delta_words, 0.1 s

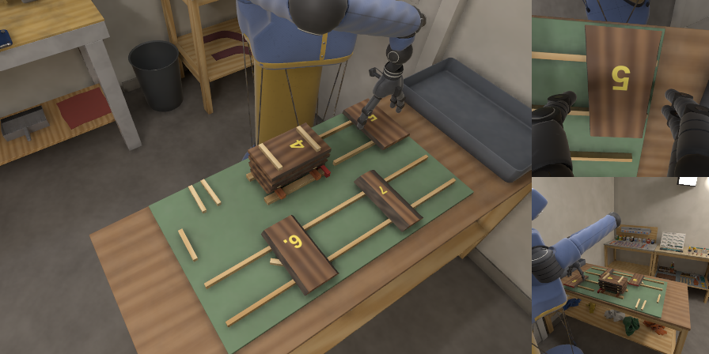R 413 953 996, 2 100 0, 84 -2 54, 148, tips 0 -86 177, 15 85 179, -15 85 179. Base. Camera 1032, 1 80 60, 100 -1 0

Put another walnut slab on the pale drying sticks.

R down 4 open 1t500500499i500500500m500500500 B500500500
